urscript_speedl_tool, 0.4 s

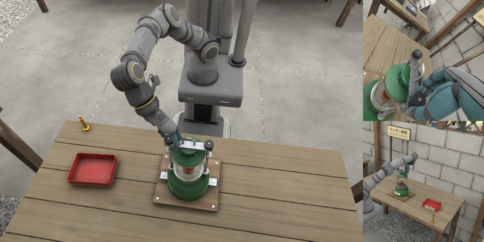R -48 578 370, -1 100 1, 76 1 -65, 31, tips 14 17 105, 18 60 105, 3 61 105. Base. Camera 868, -2 80 60, 100 2 0

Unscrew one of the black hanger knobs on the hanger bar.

speedl(in_tool([-0.002, 0.001, 0.001, 0.00, 0.00, 2.01]), a=5)
rq_move(151)
set_thumb([0.000, 0.000, 0.000])
set_index([0.000, 0.000, 0.000])
set_middle([0.002, 0.000, 0.000])
set_base([0.000, 0.000, 0.000])
